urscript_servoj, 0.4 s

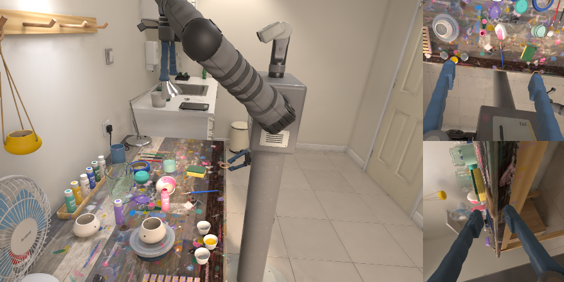R joints 7 70 -109 112 42 82 -157, 163 -232 6, 77 62 -17, -14 -11 -98, 36. L joints 134 34 -94 94 -102 136 -166, 425 143 556, 0 0 -100, 0 -100 0, 124. Camera 184 1088 714, 7 -92 -39, -99 -10 5
servoj([0.1207, 1.2264, -1.9103, 1.9472, 0.7295, 1.4321, -2.7323]) # right
rq_move(181) # right
servoj([2.3443, 0.5850, -1.6413, 1.6436, -1.7773, 2.3748, -2.8910]) # left
rq_move(0) # left

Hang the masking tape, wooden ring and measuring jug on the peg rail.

servoj([0.1370, 1.2134, -1.8985, 1.9571, 0.7668, 1.3954, -2.7298]) # right
